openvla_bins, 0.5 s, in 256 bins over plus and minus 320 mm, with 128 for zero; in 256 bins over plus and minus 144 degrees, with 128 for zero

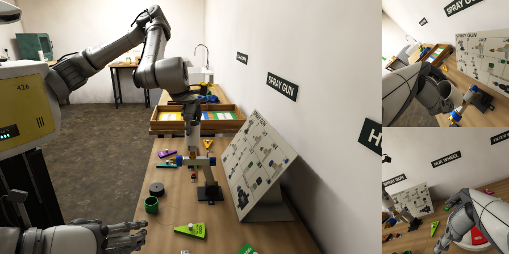R -163 220 490, 34 18 92, 94 0 -35, 104, tips 9 -10 133, 25 112 135, 6 113 135, -11 113 131. L 5 2 752, 2 91 41, -32 39 -86, 46, tips 13 -20 134, 26 -82 135, 7 -82 135, -11 -47 60. Base. Camera 596, -1 -92 -40

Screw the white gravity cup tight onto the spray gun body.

128 128 128 128 128 128 255 128 128 128 128 128 128 128 128 128 128 128 128 128 132 130 128 128 128 77 128 129 128 128 128 128 128 128 128 128 128 128 128 128 128
